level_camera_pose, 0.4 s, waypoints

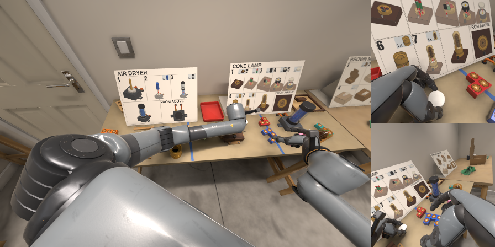R 391 417 269, -27 69 68, 93 0 37, 37, tips 17 9 123, 27 83 125, 6 43 75, -13 40 66. L 347 573 470, 52 85 -11, -6 -9 -99, 20, tips 17 -21 123, 26 -71 125, 6 -44 66, -13 -42 59. Base. Head 28 52. Camera 586, 0 79 62, 100 0 0
R598604317473569568593500537037t500500500i500500500m500500500r500500500 L587643368552585489494491401020t500500500i500500500m500500500r500500500 B500500500 E500500

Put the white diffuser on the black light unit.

R598604317473569568593500537038i500501500m500500499 L587642368552585489494490401006t501496499i500503500
